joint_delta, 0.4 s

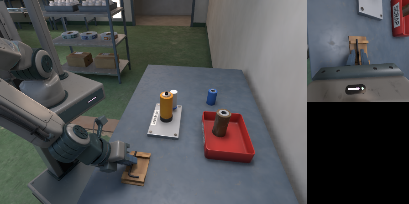R joints 58 52 46 119 9 20 -153, 525 -29 29, 26 56 -79, 80 34 50, 15. Torso joints 499. Camera 792 -283 523, -45 67 -59, 84 54 -3

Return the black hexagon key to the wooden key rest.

R507493504503501506500505
